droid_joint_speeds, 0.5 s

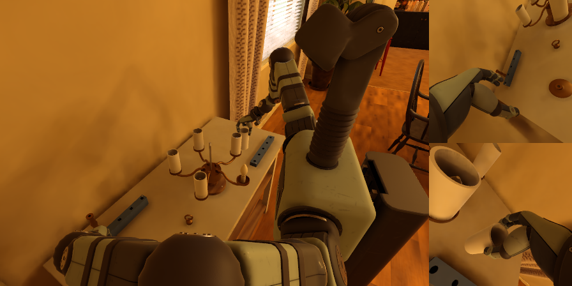R joints 151 45 -65 108 -39 3 -48, 313 -573 956, 0 0 -100, 96 -27 0, 45, tips 13 8 105, 20 66 106, 5 66 105, -8 34 49. L joints 150 33 7 104 0 -26 -62, 523 240 1089, -1 0 -100, -71 71 1, 63, tips 13 -1 105, 20 -77 105, 5 -77 105, -8 -34 55. Torso joints 793. Base. Camera 177 440 1642, 23 -77 -60, -96 -27 -2

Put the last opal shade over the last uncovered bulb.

[0.01, -0.03, -0.02, 0.01, -0.01, -0.01, 0.01, 0.62, 0.000, 0.000, 0.000, 0.000, 0.000, 0.000, 0.000, 0.000, 0.000, -0.002, 0.003, -0.001, 0.00, 0.00, 0.00, 0.00, 0.00, 0.00, 0.00, 0.21, 0.000, 0.000, 0.000, 0.000, 0.000, 0.000, 0.000, 0.000, 0.000, 0.000, 0.000, 0.000, 0.000, 0.000, 0.000, 0.000]
